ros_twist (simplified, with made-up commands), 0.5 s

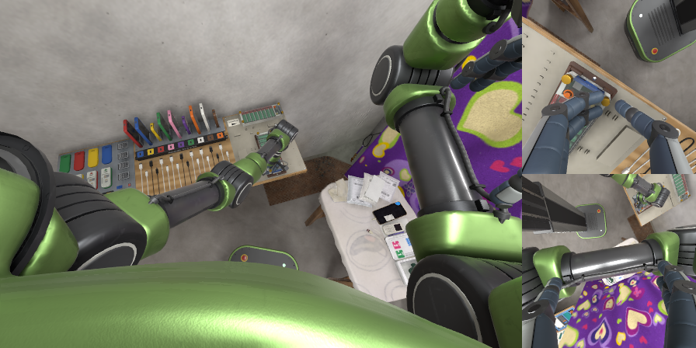R 272 -208 1622, 0 0 -100, 100 0 0, 126, tips 0 -75 146, 12 74 147, -12 74 147. L 518 40 911, -1 0 -100, -81 58 1, 15, tips 0 17 145, 12 -16 146, -12 -16 146. Base. Head 10 66. Camera 95 9 1814, 40 7 -91, 17 -99 0

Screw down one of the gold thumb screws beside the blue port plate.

right_twist: {linear: {x: 0.000, y: 0.001, z: 0.000}, angular: {x: 0.00, y: 0.00, z: 0.00}}
right_gripper: {position: 0.126}
right_thumb: {thumb_x: 0.000, thumb_y: 0.000, thumb_z: 0.000}
right_index: {index_x: 0.000, index_y: 0.000, index_z: 0.000}
right_middle: {middle_x: 0.000, middle_y: 0.000, middle_z: 0.000}
left_twist: {linear: {x: -0.001, y: -0.012, z: 0.001}, angular: {x: 0.02, y: -0.01, z: 2.07}}
left_gripper: {position: 0.016}
left_thumb: {thumb_x: 0.000, thumb_y: 0.000, thumb_z: 0.000}
left_index: {index_x: 0.000, index_y: 0.000, index_z: 0.000}
left_middle: {middle_x: 0.000, middle_y: 0.000, middle_z: 0.000}
cmd_vel: {linear: {x: 0.000, y: 0.000}, angular: {z: 0.000}}
head: {pan: 0.00, tilt: 0.00}
